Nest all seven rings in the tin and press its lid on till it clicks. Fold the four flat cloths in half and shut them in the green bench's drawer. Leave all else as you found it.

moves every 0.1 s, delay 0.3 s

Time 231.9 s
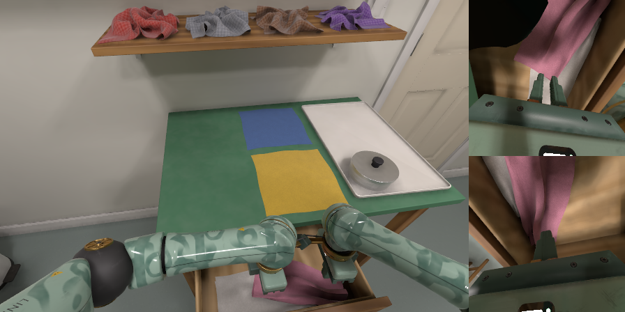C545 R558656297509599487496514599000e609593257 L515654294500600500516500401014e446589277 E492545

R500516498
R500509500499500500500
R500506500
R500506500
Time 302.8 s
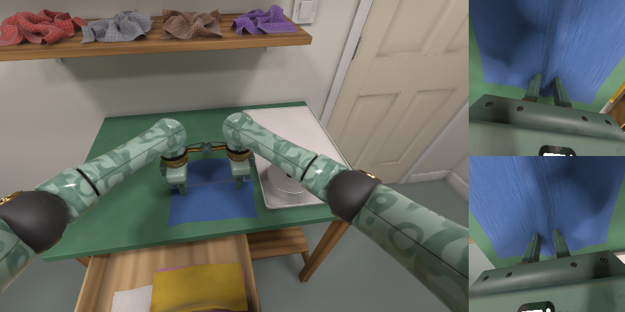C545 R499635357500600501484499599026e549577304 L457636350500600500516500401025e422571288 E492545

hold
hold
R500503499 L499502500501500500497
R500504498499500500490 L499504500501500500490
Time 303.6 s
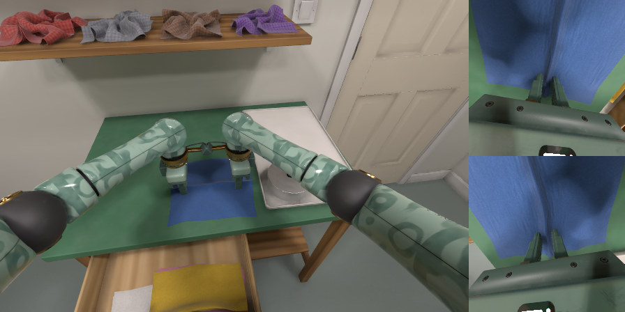C545 R499635357500600500484500599016e549577304 L457636350500600500516500401016e422571289 E492545

hold
hold
hold
R500505499499500500497 L499504501501500500495
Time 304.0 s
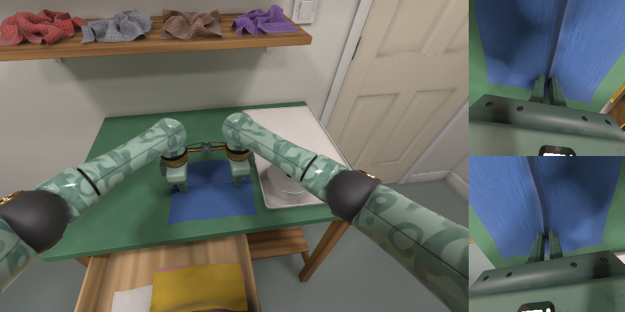C545 R499635357500600500484500599010e549577304 L457636351500600500516500401012e422571289 E492545

R500504499
L499503500
R500503499
R500503499499501500495
L499502500
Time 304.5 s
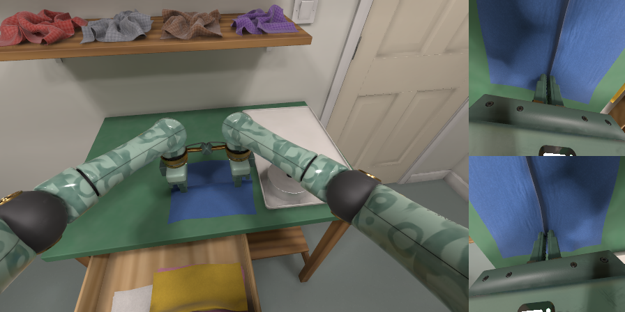C545 R499635357500600500484500599006e549577304 L457636351500600500516500401005e422571288 E492545

R500503499500500500500
L500502500500500500495
hold
hold
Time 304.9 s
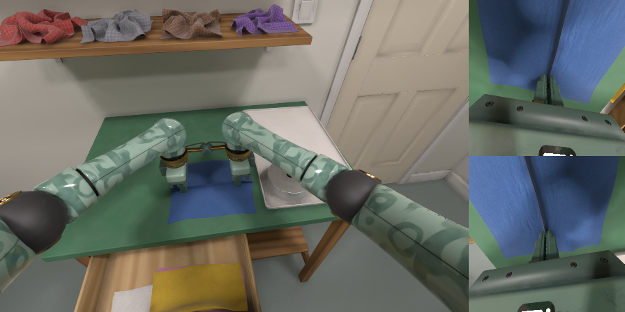C545 R499635357500600500484500599002e549577304 L457636350500600500516500401004e422571288 E492545

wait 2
R500501499 L499501500
R500499499 L499499500
R500498499 L500498500
R500496499 L500496500
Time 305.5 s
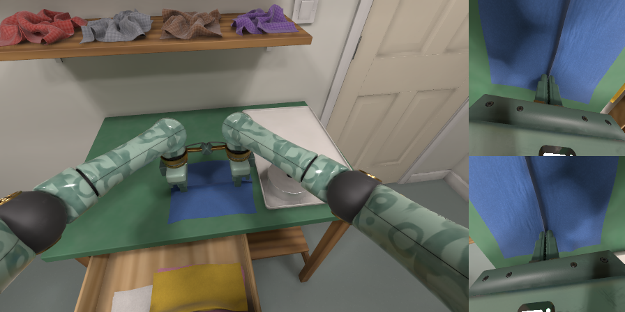C545 R499635357500600500484500599002e550577304 L457636350500600500516500401002e422571288 E492545

R500492500 L500492499
R500490501 L500490499
R500490501 L500490499
R500490500 L500490499
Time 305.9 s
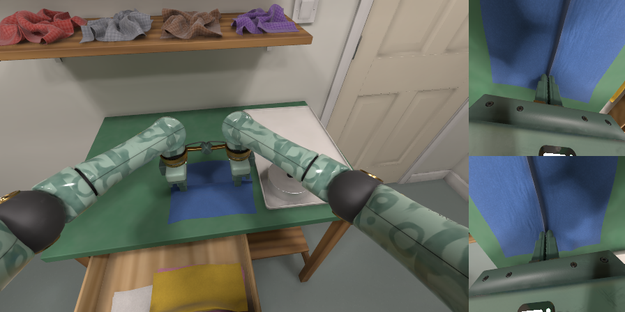C545 R499634356500600500484500599002e550577304 L457635350500600500516500401002e422571288 E492545

R500490500 L500490499
R500490500 L500490499
R500494500 L500494499
hold
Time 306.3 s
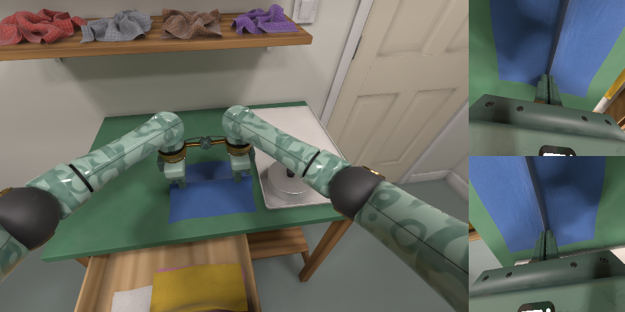C545 R499629356500600500484500599002e550576305 L457631350500600500516500401002e420570288 E492545

hold
hold
R500491499 L500491499
R501482498 L500482498
R501478498 L500478497
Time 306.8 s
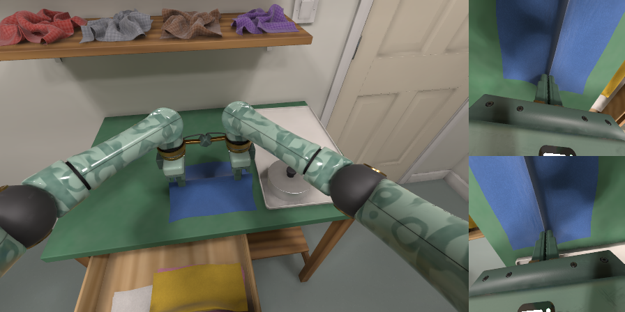C545 R499627357500600500484500599002e551575305 L457629350500600500516500401002e419569288 E492545

R501479497 L500479497
R501477496 L500477496
R501474495 L501475495
R501472494 L501472494
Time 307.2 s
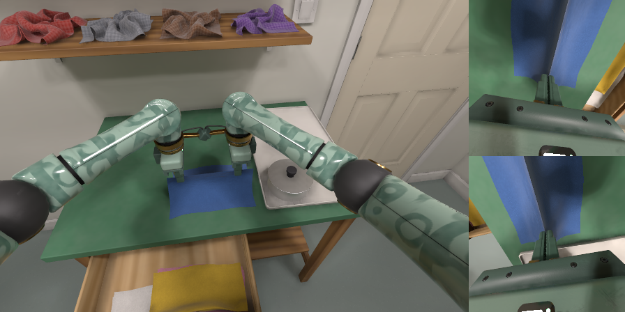C545 R499620356500600500484500599002e552573306 L457622349500600501516501401002e417566289 E492545

R500473493 L500472492
R497476485499500500500 L497475485
R494480476 L493480476
R491488471 L490488471
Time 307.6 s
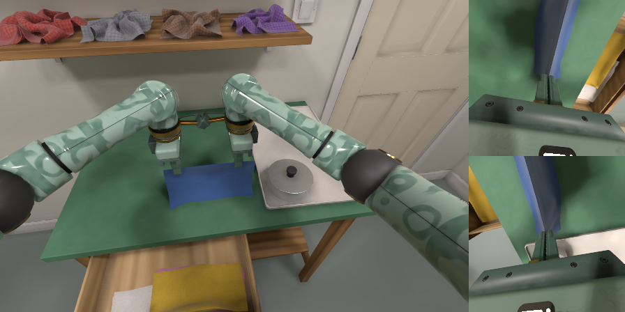C545 R499609354500600501484499599002e555569308 L458611347500600501516501401002e414561290 E492545

R489495470 L488496470
R488499471 L487501471
R488500472 L488501472
R491501472 L490501472
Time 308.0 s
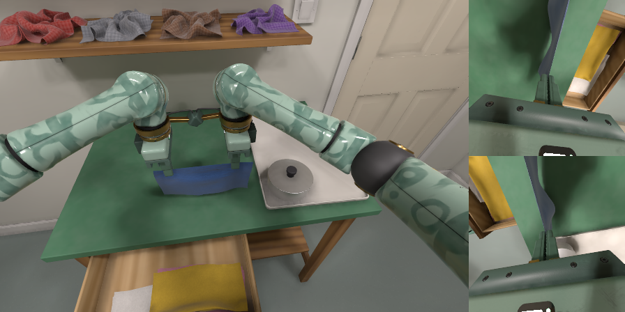C545 R496602344500600501484499599002e558565310 L455603338500600501516501401002e405557288 E492545

R494501473e501503499 L493502473
R495501474 L494502474
R495502474499500499500 L494501474
R494501474 L494501474
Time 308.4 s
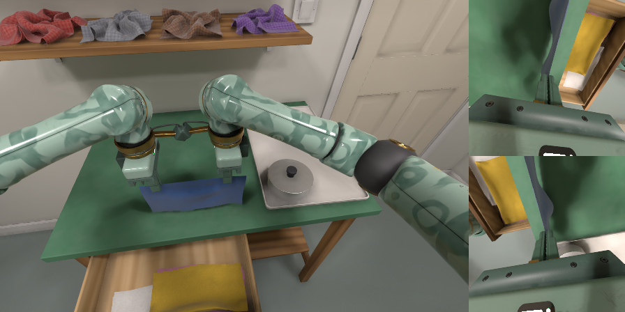C545 R492602332500600501484499599002e559565310 L450604326500600501516501401002e395557282 E492545

R494502475 L494502475
R496506479 L495507479
R497511483 L497512484
R498514486e499514494 L498514486
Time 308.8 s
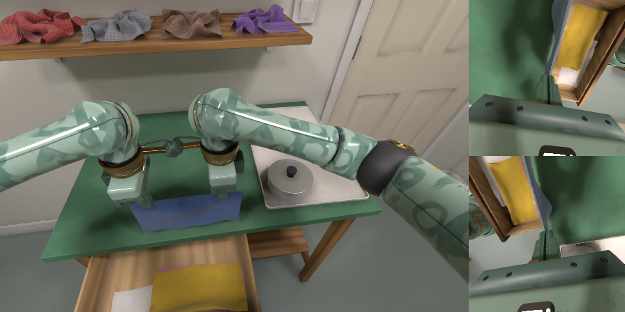C545 R490603323500600500484500599002e560565310 L448604316500600501516501401002e388557276 E492545

R499515487 L498514487
R499518491 L498517491
R500521496 L499521497
R501523499 L500523500e503518494
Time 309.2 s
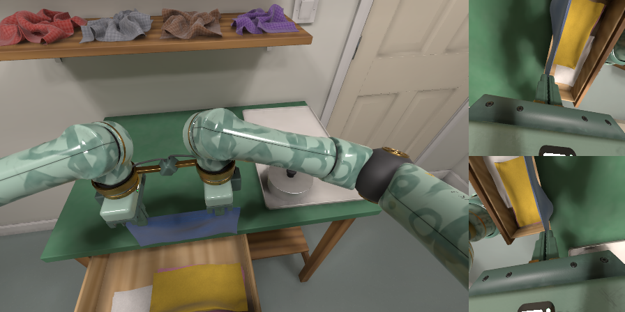C545 R488608315500600500484500599002e559568308 L447609308500600500516500401002e385559272 E492545

R501523499 L500522500e504518494
R501523499 L500522499
R501523499 L500523499
R500523500 L500523500
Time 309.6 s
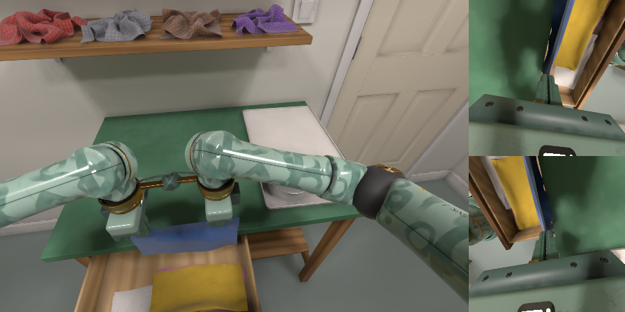C545 R488617313500600499484501599002e559575305 L447618306500600500516500401002e385565269 E492545

R500522500e499518488 L500522500
R501520499 L500520499
R501518498 L501518498
R501518498 L501517498
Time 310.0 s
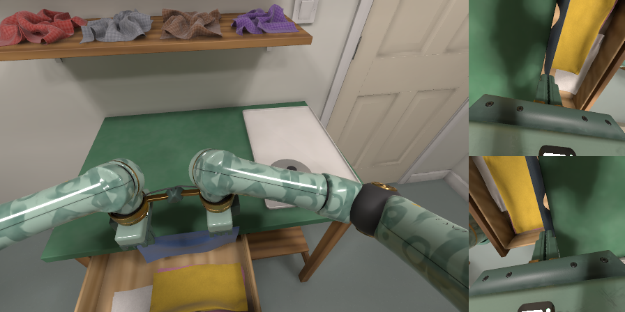C545 R488627313500600499484501599002e559582301 L446628306500600500516500401002e386571267 E492545

R501518497 L500517497
R501520492 L501521492
R502523486 L502523487
R503520485 L502519485
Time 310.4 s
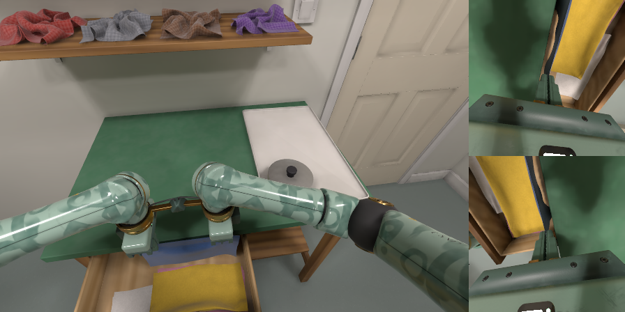C545 R488635312500600500484501599002e559588297 L447636305500600500516500401002e387576265 E492545

R503514485 L502514485
R503511486 L502511486
R503510486 L502510486
R503511485 L503511485
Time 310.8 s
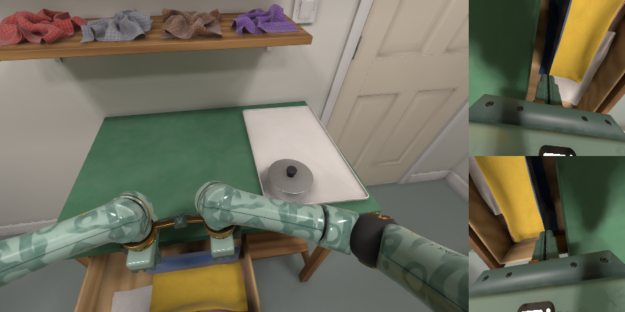C545 R489643307500600500484500599002e560593292 L447645300500600500516500401002e388581261 E492545

R503512484 L503512484
R503512483 L502512483
R503511483 L502511483
R503510482 L502510483
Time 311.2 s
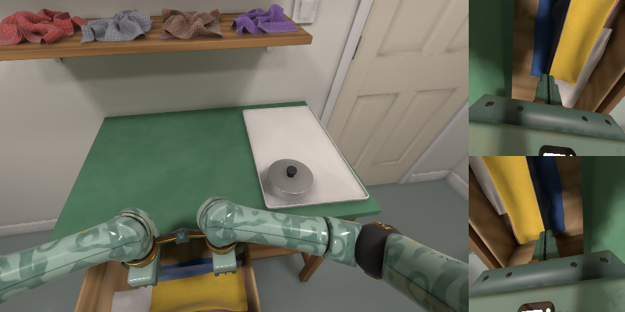C545 R490648301500600500484500599002e562596289 L449650294500600500516500401002e388583258 E492545

R503509482e503508488 L503509483
R503508482 L503508482
R503507483 L502507482
R502504485 L502505485
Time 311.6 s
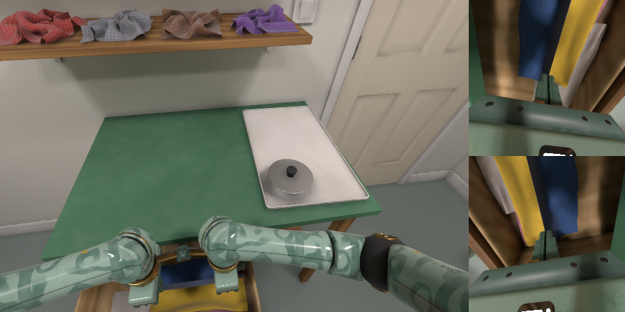C545 R491653293500600500484500599002e564599285 L450655287500600500515500401002e387586254 E492545

R502502488 L502502488
R502501493
hold
hold
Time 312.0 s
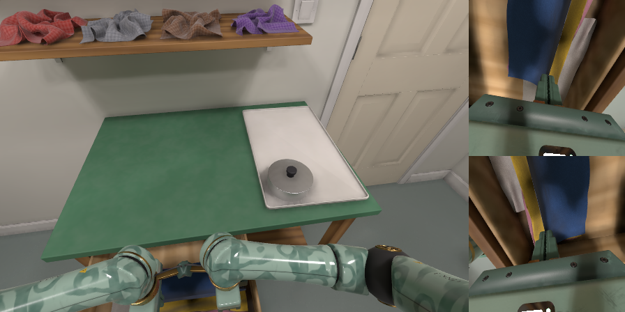C545 R492656286500600500484500599002e565602281 L451658280500600500515500401002e387588250 E492545

hold
R501500497 L500500496
R501501494 L501501493
R501501492 L501502492
R501501492500500500510 L501502493500499500510
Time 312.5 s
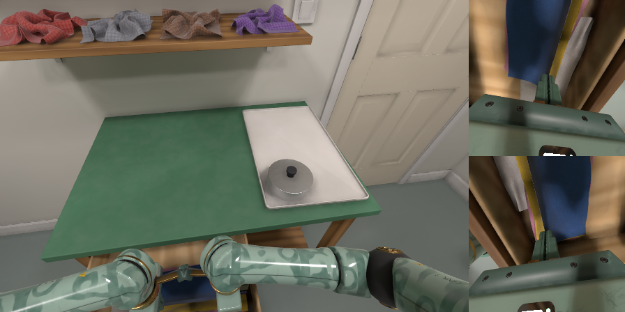C545 R493656285500600500484500599002e566602280 L451658279500600500515500401002e387588250 E492545

R501501494500500500507 L501501494500499500507
R501500496 L501499496500500500507
R501499497 L500499497
R500498496 L500499496
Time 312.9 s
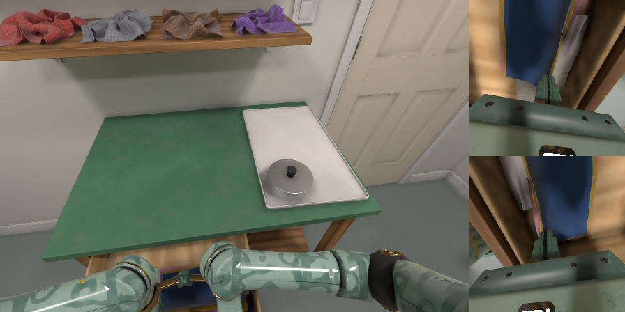C545 R493657283500600500484500599012e566603279 L451658276500600500516500401007e387589248 E492545

R500498496 L501498495
R501497495500499500506 L501497495
R501497495 L501497495
R501495495 L501495495
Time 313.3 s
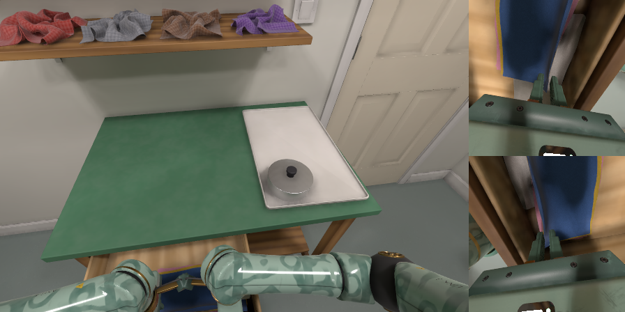C545 R493657281500600500485500599008e566603278 L452658274500600500516500401014e386589247 E492545

R501487496 L500487496
R500478498 L499478498
R496466499 L497466499
R493461499 L494461498
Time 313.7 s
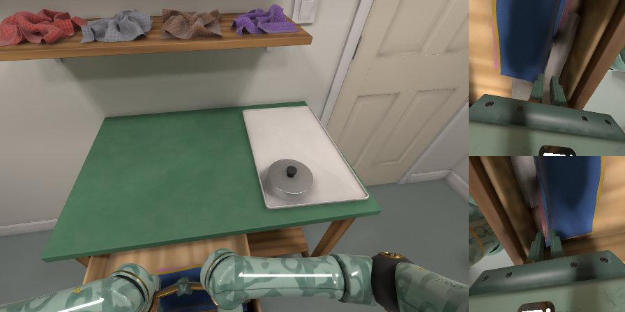C545 R494655279500600500484500599014e567603278 L452657272500600500516500401014e386589247 E492545

R493469499 L492469498
R495481499e490493511 L494481499
R497490499 L497491500
R499495499 L500496500
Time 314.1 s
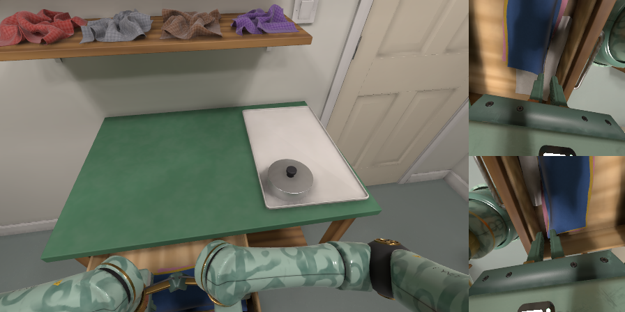C545 R492642278499600500484500599014e564599284 L451644271500600501516501401014e382584249 E492545

L500498500
hold
hold
hold
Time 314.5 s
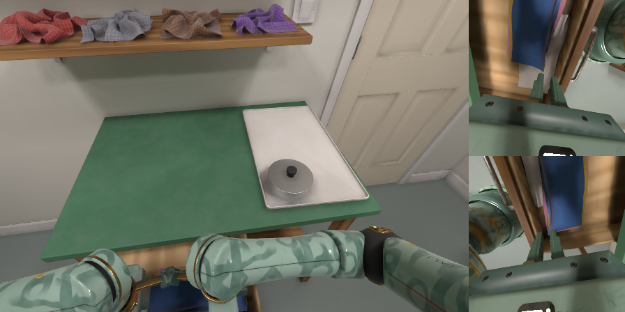C545 R491636278500600500484500599014e562597287 L449638271500600500516500401014e380581250 E492545

R498511507500500500495 L500510507500500500495
R497521514500500500486 L499521515500500500486
R496524517 L499524518
R496526518 L499525518
R497531517 L498530517
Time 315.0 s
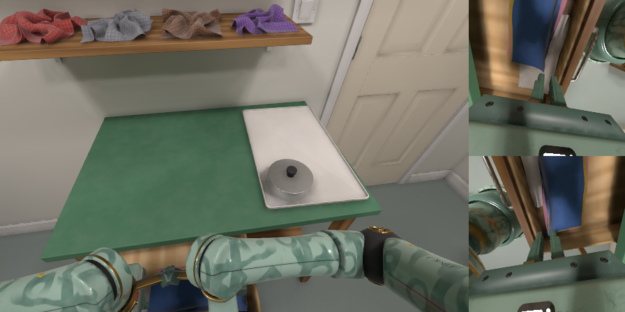C545 R491638279500600500484500599007e562598287 L449640272500600500516500401008e381581250 E492545

R498535515 L498534515
R499529508 L499529508
R500518499 L501518499
R501508492 L502508491
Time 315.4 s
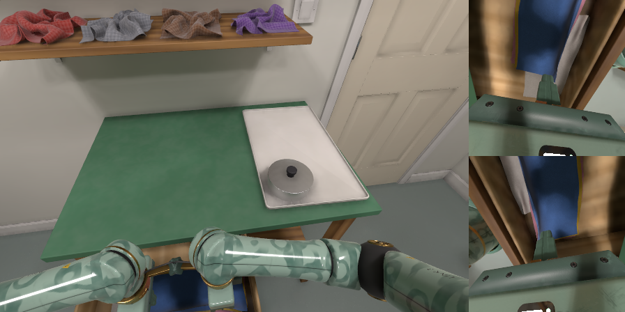C545 R489650287500600499484501599000e561601282 L448651280500600500516500401000e384585250 E492545

R502502488 L502502487
R502500486 L502500486
R502500486 L502500487
R501500489 L502500489
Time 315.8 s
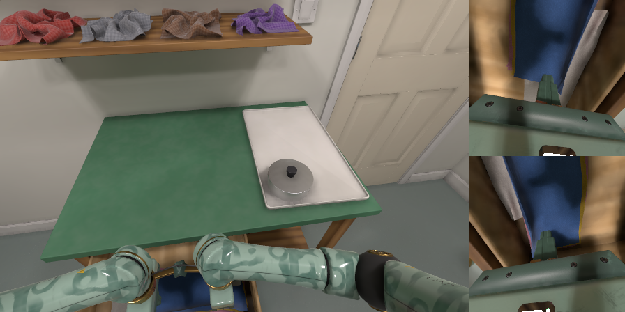C545 R489659287500600500484500599000e561603279 L448660281500600500516500401000e386588248 E492545

R501501492 L501501491
R501501493 L501501493
R502499493 L501499494
R501491494 L501491495
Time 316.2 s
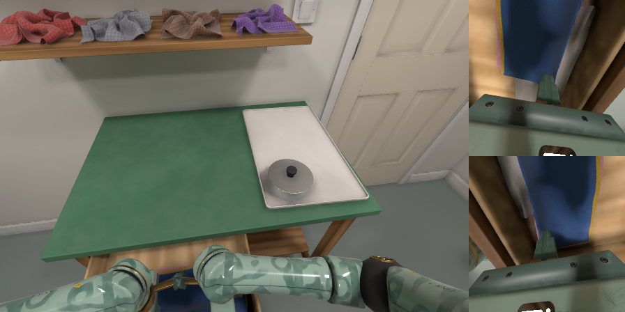C545 R490659282500600500484500599000e563605277 L449661275500600500516500401000e385589246 E492545

R501480496 L501480496
R500464498 L500464497
R500454498 L500454497
R500460498e494489517 L500460497
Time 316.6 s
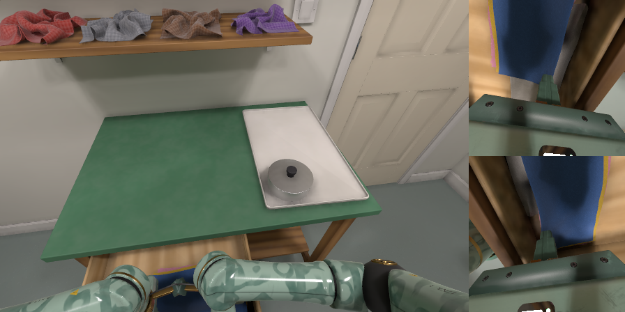C545 R490658279500600500484500599000e563605276 L449659273500600500516500401000e385589245 E492545

R501471498e495490514 L500471498
R500484499e496493510 L500485499
R500493499e497496506 L500493499
R500497499e498498502
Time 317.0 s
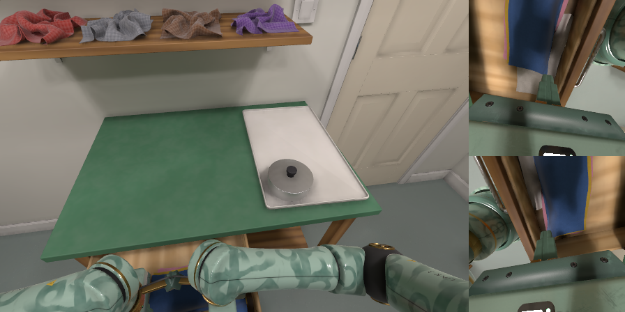C545 R490642278499600500484500599000e562601282 L450643271500600501516501401000e381583248 E492545

L500499500
hold
R500500500
hold
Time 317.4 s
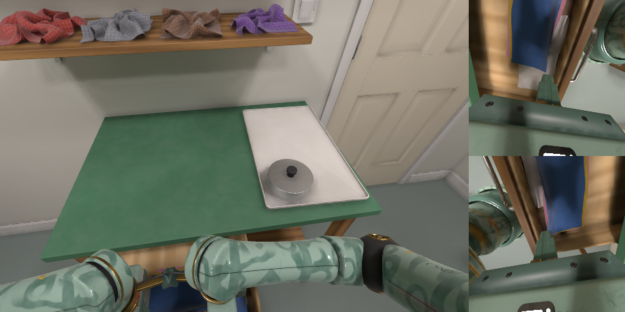C545 R490637278500600500484500599000e561599285 L450639271500600500516500401000e381582249 E492545

hold
L503501479
L505504459
L506507454
L505510462
